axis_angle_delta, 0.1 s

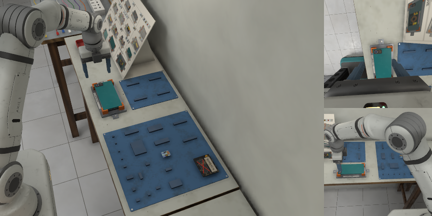R 425 467 109, 0 0 -100, 100 3 0, 80. Camera 291 -598 965, 26 66 -71, 94 -35 2

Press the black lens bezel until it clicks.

done
